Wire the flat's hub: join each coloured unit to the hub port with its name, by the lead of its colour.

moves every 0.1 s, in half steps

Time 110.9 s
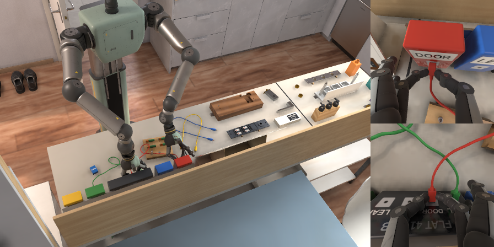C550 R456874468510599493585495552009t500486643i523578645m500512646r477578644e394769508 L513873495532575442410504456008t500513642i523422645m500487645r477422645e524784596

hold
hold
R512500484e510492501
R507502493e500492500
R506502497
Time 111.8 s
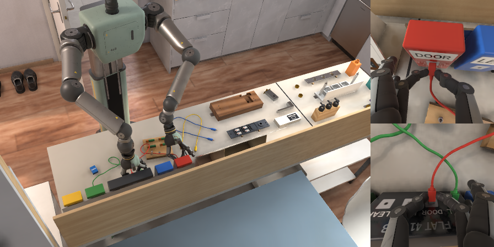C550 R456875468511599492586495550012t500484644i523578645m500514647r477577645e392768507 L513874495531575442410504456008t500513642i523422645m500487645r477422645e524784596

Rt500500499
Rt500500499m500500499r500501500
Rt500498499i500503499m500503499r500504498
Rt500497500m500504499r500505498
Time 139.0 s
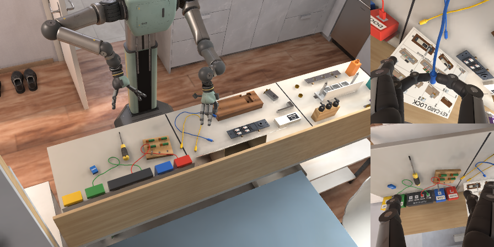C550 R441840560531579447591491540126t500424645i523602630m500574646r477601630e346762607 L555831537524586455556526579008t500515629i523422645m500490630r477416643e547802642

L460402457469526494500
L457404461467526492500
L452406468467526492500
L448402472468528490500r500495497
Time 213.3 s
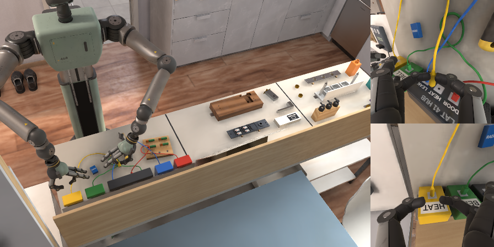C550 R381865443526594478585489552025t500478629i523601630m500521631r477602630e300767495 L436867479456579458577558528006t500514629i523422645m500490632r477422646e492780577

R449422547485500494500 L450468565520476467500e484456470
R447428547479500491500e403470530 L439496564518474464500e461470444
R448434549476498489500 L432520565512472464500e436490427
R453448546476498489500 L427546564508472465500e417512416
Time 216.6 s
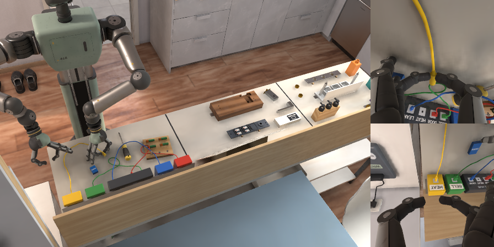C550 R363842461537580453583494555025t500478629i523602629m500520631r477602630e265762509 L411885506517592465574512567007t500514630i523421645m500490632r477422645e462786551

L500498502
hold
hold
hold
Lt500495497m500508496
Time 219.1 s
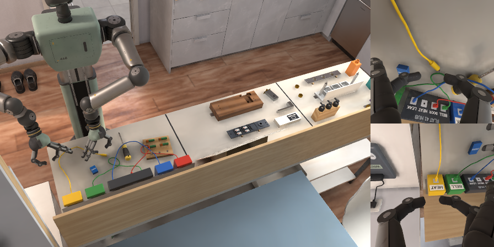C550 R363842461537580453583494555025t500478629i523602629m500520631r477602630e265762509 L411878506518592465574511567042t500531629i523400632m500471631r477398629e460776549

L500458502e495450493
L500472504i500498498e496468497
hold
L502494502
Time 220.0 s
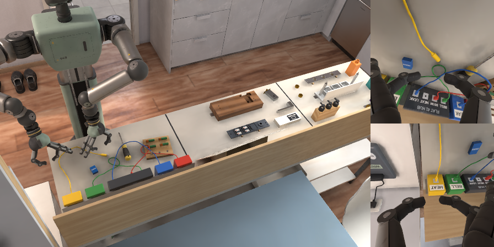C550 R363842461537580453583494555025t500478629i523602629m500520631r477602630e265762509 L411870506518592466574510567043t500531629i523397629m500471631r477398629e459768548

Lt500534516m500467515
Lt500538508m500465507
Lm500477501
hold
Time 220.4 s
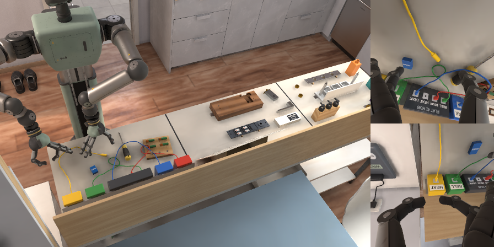C550 R363842461537580453583494555025t500478629i523602629m500520631r477602630e265762509 L411870506518592466574510567124t500571646i523397629m500429647r477398629e459768548

hold
hold
L500500502500498500500t500497500m500503500
L500500502500496498500t500494500m500507500
L500498502500494498500t500491500m500509500e485494492
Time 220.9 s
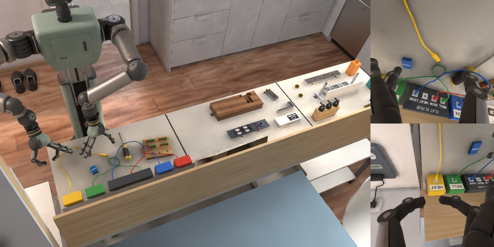C550 R363842461537580453583494555025t500478629i523602629m500520631r477602630e265762509 L411870506519592466573510568125t500572645i523397629m500430647r477398629e458768548

L500498502500492500500t500490500m500510500e483486490
L498500502502492498500t500490500m500510500e479490493
L500500502502490498500t500492500m500511500e477490491
L500502502500490498500t500493500m500511500
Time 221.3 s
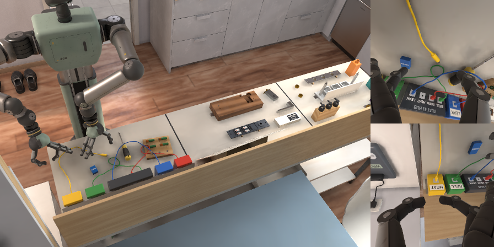C550 R363842461537580453583494555025t500478629i523602629m500520631r477602630e265762509 L411870505522592468568508573101t500561645i523397629m500442647r477398629e454765546

L500502502500490498500t500494500m500511500
L502502502502490498500t500494500m500511500
L502502500502490498500t500493499m500511500e479496493
L500502500500490498500t500492499m500512500e470488490
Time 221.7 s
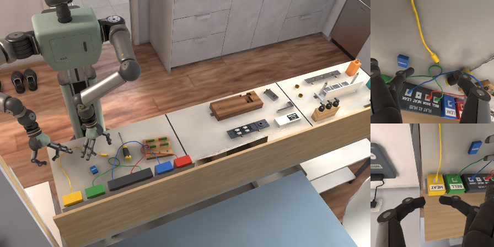C550 R363842461537580453583494555025t500478629i523602629m500520631r477602630e265762509 L411871505526592471563507578081t500554645i523397629m500456647r477398629e450765544

L498502500500490498500t500491500m500512500
L500502502500490498500t500491500m500512500
L502502502500490498500t500491500m500512500e481500494
L502502502500490498500t500491500m500512500
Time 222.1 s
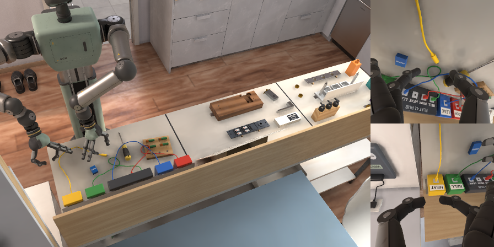C550 R363842461537580453583494555025t500478629i523602629m500520631r477602630e265762509 L410872505529592473557506582060t500546645i523397629m500468647r477398629e446764543

L500502500500490498500t500491500m500505500e475498493
L498504502502490498500t500490500m500505500e473496493
L500504500500490496500t500489500m500503500e471494494
L500504502500490496500t500488500m500503500
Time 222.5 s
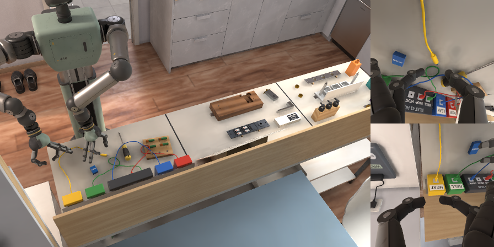C550 R363842461537580453583494555025t500478629i523602629m500520631r477602630e265762509 L410873505534591476550504586040t500534645i523397629m500477647r477398629e440763542

L502504502500490498500m500501500
L500506502500490498500t500491497i500502502m500514495r500501501
L500506502500490496500t500498500i500501500m500501500r500500499
L502506502500492496500t500497500i500500499
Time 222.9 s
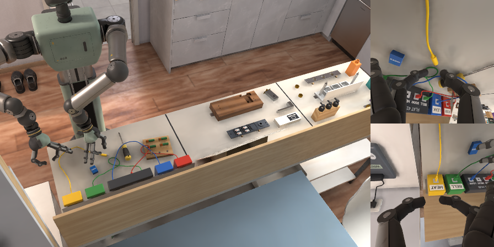C550 R363842461537580453583494555025t500478629i523602629m500520631r477602630e265762509 L411875504538590478543503590022t500525644i523398630m500485645r477398630e437765541

L500506500t500493499i500501501m500506498r500501500
L500504502t500498501i500499499m500497501r500498498
Li500499500r500498498
Lt500501501r500498498
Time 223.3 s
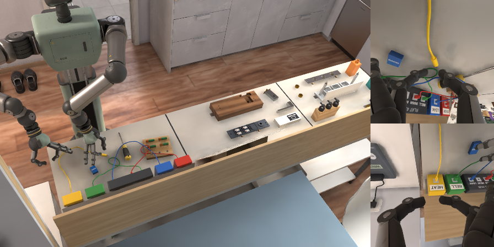C550 R363842461537580453583494555025t500478629i523602629m500520631r477602630e265762509 L410876504539590479542503591023t500522645i523398629m500482646r477402633e435766541

Lr500495496
hold
hold
L500502502
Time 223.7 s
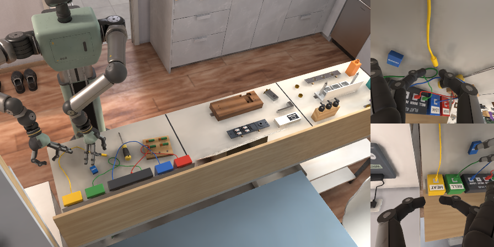C550 R363842461537580453583494555025t500478629i523602629m500520631r477602630e265762509 L410876504539590479542503591026t500523645i523397629m500480647r477399631e435766541

L500506504r500498498
L500508504
L500510502498500502500
L500510502r500497498
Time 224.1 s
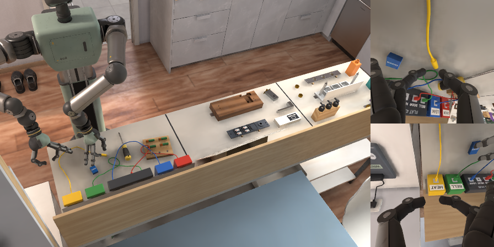C550 R363842461537580453583494555025t500478629i523602629m500520631r477602630e265762509 L410878504538590479542504591026t500523645i523397629m500480647r477399631e435768541

L502510504
L502508504r500498498
L500508504
L500508504
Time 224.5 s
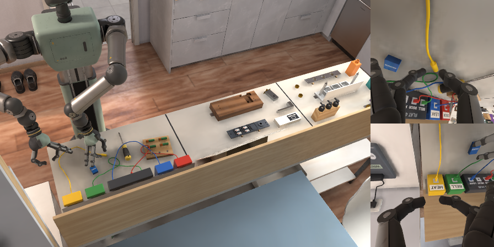C550 R363842461537580453583494555025t500478629i523602629m500520631r477602630e265762509 L410880504538590478542504591026t500523645i523397629m500480647r477397629e435769541

L500510504
L502510502
L502508502
L500506502
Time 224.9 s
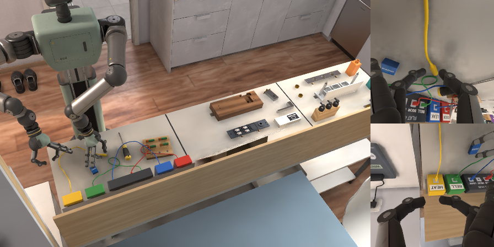C550 R363842461537580453583494555025t500478629i523602629m500520631r477602630e265762509 L411883504538590479542504591026t500523645i523397629m500480647r477397629e435771541

L500508502
L500510504
L500510504
L500498502
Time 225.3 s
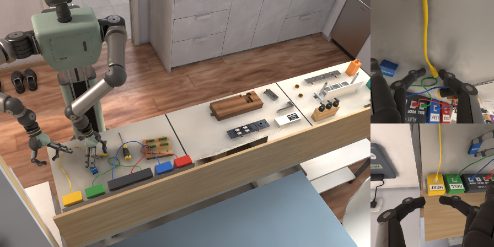C550 R363842461537580453583494555025t500478629i523602629m500520631r477602630e265762509 L411884504539590478542504591025t500522645i523397629m500480647r477397629e435772541

Lt500501500
hold
hold
hold
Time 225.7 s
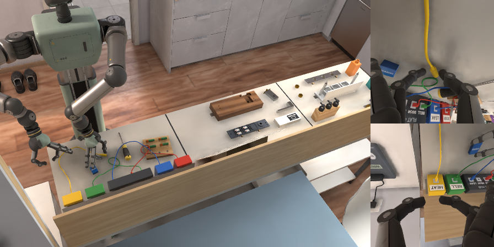C550 R363842461537580453583494555025t500478629i523602629m500520631r477602630e265762509 L411884504538590479542504591025t500523645i523397629m500480647r477397629e435772541

hold
L500498504
Lt500499500m500502500
Lt500495500m500505500
Lm500506500
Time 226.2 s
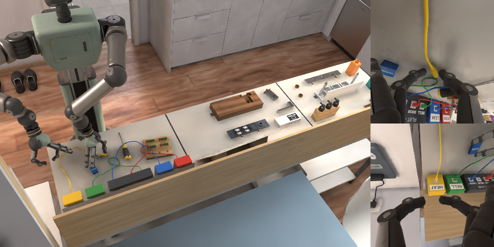C550 R363842461537580453583494555025t500478629i523602629m500520631r477602630e265762509 L410884504538590478542504591023t500522645i523397629m500481647r477397629e435772541

Lt500495500m500506500
Lt500495500m500506500
Lt500495500m500506500
Lt500495500m500506500
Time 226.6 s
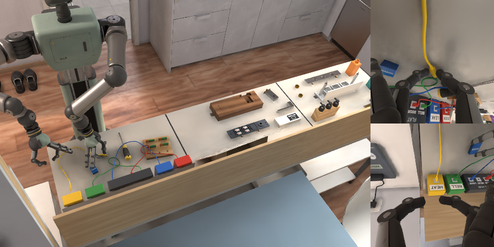C550 R363842461537580453583494555025t500478629i523602629m500520631r477602630e265762509 L410884504538590478542504591011t500516645i523397629m500487647r477397629e435772541

Lt500499499m500504498r500501501
L500500504t500495498i500502502m500510495r500504503
Lt500491496i500506505m500515492r500506505
Lt500489496i500507506m500515493r500506505
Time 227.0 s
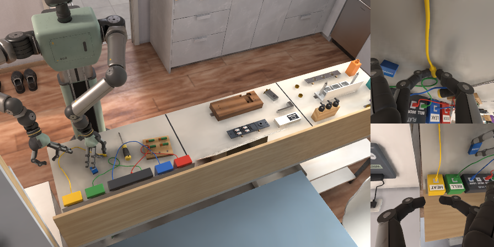C550 R363842461537580453583494555025t500478629i523602629m500520631r477602630e265762509 L410884504538590478542504591008t500516645i523398630m500490646r477399631e435772541

Lt500492497i500506505m500510496r500506505
Li500506505r500506505
Li500505504r500507505
Lr500507504
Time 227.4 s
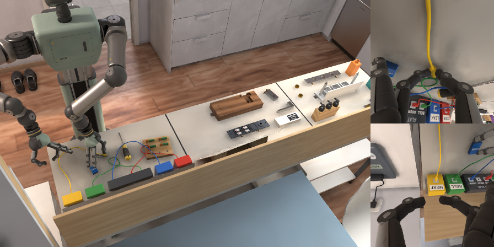C550 R363842461537580453583494555025t500478629i523602629m500520631r477602630e265762509 L410884504538590478542504591007t500515645i523407637m500490646r477407637e435772541

L500496502
L502482502502504500500r500504502
L506462497502510500500t500492497i500500499r500504502
L518438486504524500500i500499499r500503502
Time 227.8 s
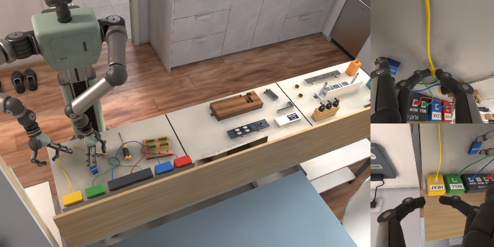C550 R363842461537580453583494555025t500478629i523602629m500520631r477602630e265762509 L411880504537590478545503589007t500515645i523409638m500490646r477414641e436769541

L533420474508538499500
L551424455512550499500e555426519
L565440441512558497500e558434525
L572460431509562495500e560458527
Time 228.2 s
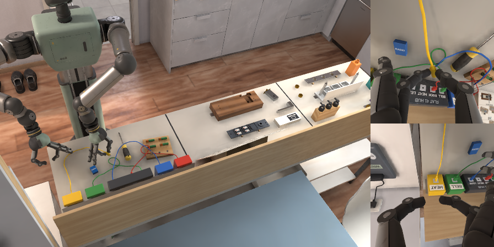C550 R363842461537580453583494555025t500478629i523602629m500520631r477602630e265762509 L420865494530591473574496568007t500515645i523411640m500490646r477415642e448754545

L575480426509564495500e562492525
L577504422507562493500e563530522
L573522422503556494500e552556516
L559538436501540494500e527560507
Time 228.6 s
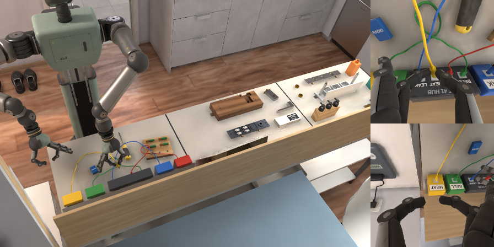C550 R363842461537580453583494555025t500478629i523602629m500520631r477602630e265762509 L436865476520592466595489528007t500515645i523411640m500490646r477416642e461758550

L542546452501526496500e501554496
L523536471500514498500e493542493
Re504502498 L509520489e496530497
L502508500
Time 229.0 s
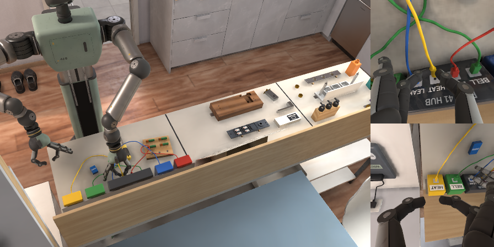C550 R363842461537580453583494555025t500478629i523602629m500520631r477602630e265762509 L442873468518592464598488516007t500515645i523411640m500490646r477416642e462766549

hold
hold
hold
L502498498498500498500
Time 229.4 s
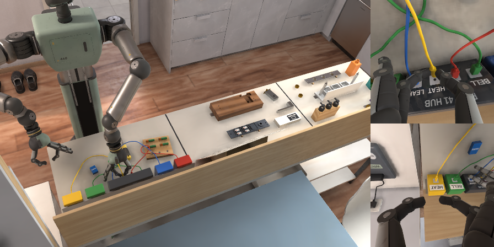C550 R363842461537580453583494555025t500478629i523602629m500520631r477602630e265762509 L442873468518592464598488516007t500515645i523411640m500490646r477416642e462767549

L503498494
L503498492
L505498493
L505496493
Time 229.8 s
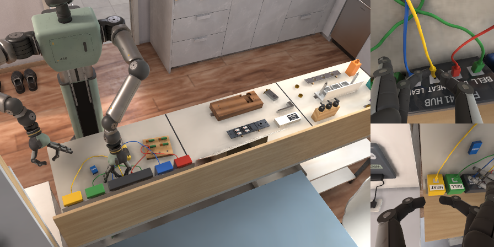C550 R363842461537580453583494555025t500478629i523602629m500520631r477602630e265762509 L443873466518591463598487516007t500515645i523411640m500490646r477416642e461768549

L505498493
L503498496
L503498494
L505498491
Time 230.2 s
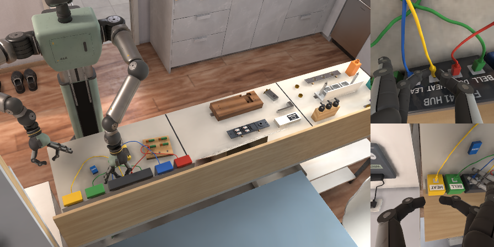C550 R363842461537580453583494555025t500478629i523602629m500520631r477602630e265762509 L443873465518591464598487516006t500514644i523411640m500490646r477416642e460768548

L505498491
Lm500508498r500499499
Lt500497499i500496497m500506498r500498499
Lt500496499m500508497r500499499
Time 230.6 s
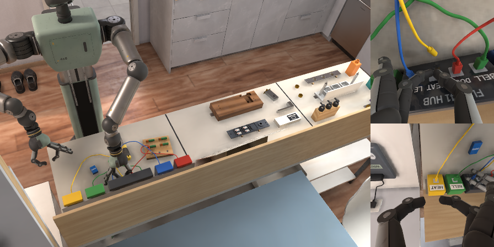C550 R363842461537580453583494555025t500478629i523602629m500520631r477602630e265762509 L444873463518591463598487516000t500510643i523411640m500496644r477415641e459769548

Lt500501502i500487489m500498502r500482488
Lt500499502m500499503
Lt500498501m500500502
L501498506500498502500t500502500i500495496m500494500
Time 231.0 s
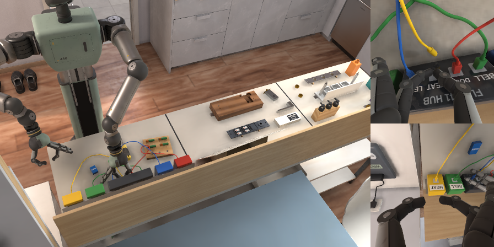C550 R363842461537580453583494555025t500478629i523602629m500520631r477602630e265762509 L444873463518591463598487516000t500511645i523403634m500495647r477400631e459768548

L496496515500492504500t500504500i500497498m500492500
L493494523499486508500t500500499i500497497m500497500
L493494525500480512500t500502500i500496496m500497500
L495498525500476514500t500502500m500498500
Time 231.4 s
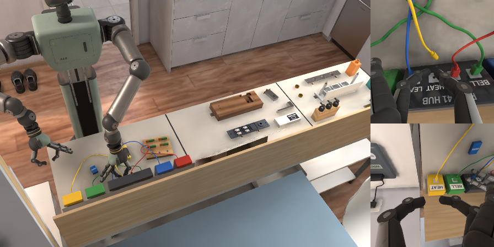C550 R363842461537580453583494555025t500478629i523602629m500520631r477602630e265762509 L443872466517592464597491524005t500512645i523401632m500489647r477399631e462768549

L499504520500476516500t500506500m500494500
L502510516500476516500t500508500m500492500
L503514510502476516500
L502516504502478514500
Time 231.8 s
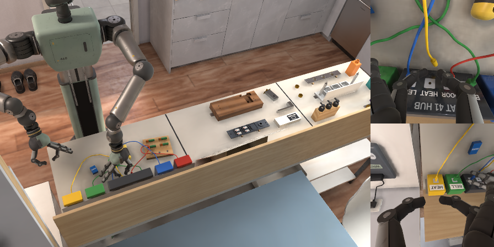C550 R363842461537580453583494555025t500478629i523602629m500520631r477602630e265762509 L442874470512594468590504543019t500519645i523398629m500482647r477399631e465772551

L504516501499482510500
L504514501499488508500
hold
hold
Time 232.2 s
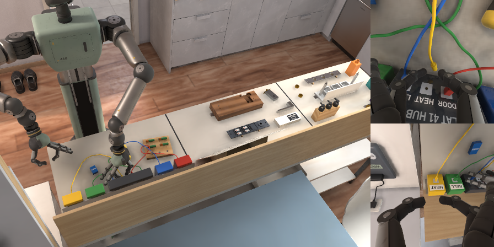C550 R363842461537580453583494555025t500478629i523602629m500520631r477602630e265762509 L443878469509595469585509552022t500521645i523398629m500481647r477399631e466775552

hold
hold
L502504502
L502510502
L502514502
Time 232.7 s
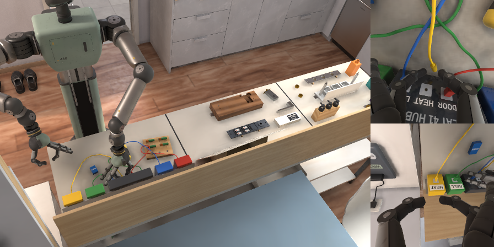C550 R363842461537580453583494555025t500478629i523602629m500520631r477602630e265762509 L443879469509595469585509552023t500521645i523398629m500481647r477399631e465776552

L502512502
L500512504
L500510504
L500508502
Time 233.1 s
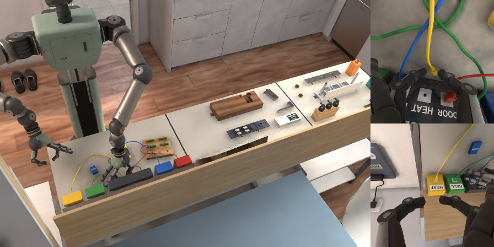C550 R363842461537580453583494555025t500478629i523602629m500520631r477602630e265762509 L443882469509595469585509552023t500521645i523398629m500481647r477399631e465778551

L500506502
hold
hold
Lt500499500m500502500
Lt500496500m500505500
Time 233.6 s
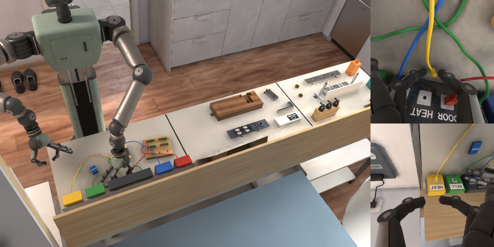C550 R363842461537580453583494555025t500478629i523602629m500520631r477602630e265762509 L443883469509595469585509552021t500521645i523398629m500482647r477399631e464778551

hold
Lt500496500m500505500
Lt500496500m500505500
Lt500496500m500505500
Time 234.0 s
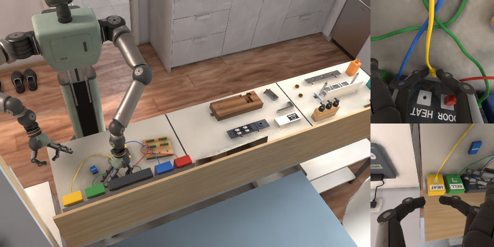C550 R363842461537580453583494555025t500478629i523602629m500520631r477602630e265762509 L443883469509595469585509552012t500517645i523398629m500487647r477399631e464778551

Lt500501500m500501500
Lt500495498i500502502m500509496r500499499
Lt500490496i500505504m500517492r500502502
Lt500485494i500506505m500522489r500506505
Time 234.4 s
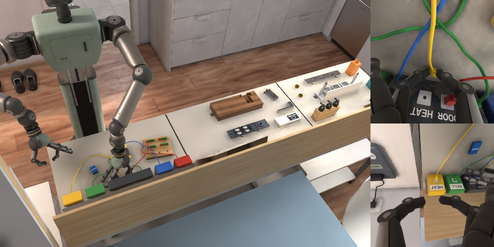C550 R363842461537580453583494555025t500478629i523602629m500520631r477602630e265762509 L443883469509595469585509552009t500516645i523399631m500489646r477400632e464778551

Li500506505m500519491r500507506
Lt500485494i500506505m500519491r500507506
Li500507505r500506504
Li500507504r500504503
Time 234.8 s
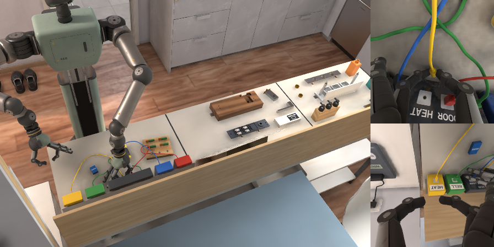C550 R363842461537580453583494555025t500478629i523602629m500520631r477602630e265762509 L443883469509595469585509552008t500515645i523408637m500490646r477410639e464778551

Li500507504r500504502
Lt500482491i500507504m500525487
L500492504498502496500t500472484i500506503m500538474r500501501
L499484506495504493500t500467479i500506503m500544466r500504502
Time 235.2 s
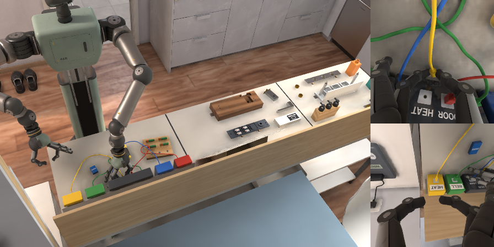C550 R363842461537580453583494555025t500478629i523602629m500520631r477602630e265762509 L443882469510594468586508551007t500514644i523416642m500490646r477411640e465778551

L499478506491508489500i500506503r500504502e504482500
L497478504488514483500t500468480r500500499e502480500
L497478504485518480500i500504502e500478498
L497478504485518478500e502478498
